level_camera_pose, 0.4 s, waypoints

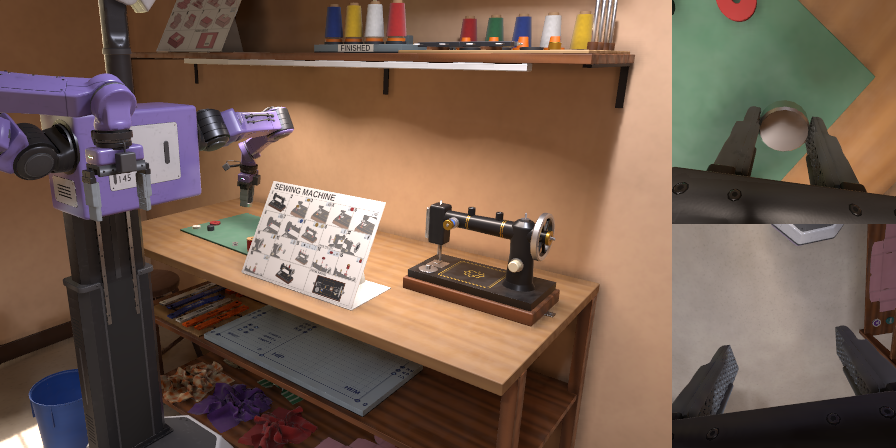R -418 291 1060, 0 100 0, 63 0 78, 94. L -347 553 2135, -11 99 10, 25 -7 96, 45. Base. Camera 1445, 0 29 96, 100 -1 0
R395573515500600500563500578094 L413638784489599510525493596045 B500500500

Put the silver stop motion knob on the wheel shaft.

R396573515500600500563500578094 L438616759454581537557494582035
